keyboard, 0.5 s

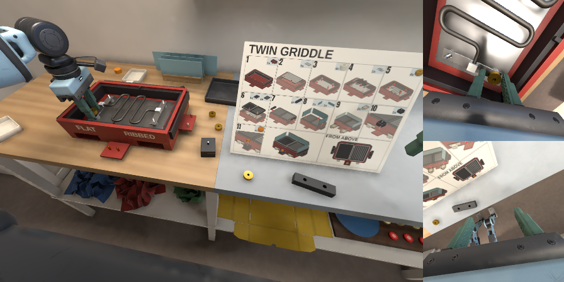R 393 234 161, 0 100 1, 91 0 -41, 80. L -378 353 422, 0 100 -1, 8 -1 -100, 33. Base. Head 10 50. Camera 429, 0 77 64, 100 0 0

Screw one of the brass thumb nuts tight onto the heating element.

L> f1 s1 q13 x12
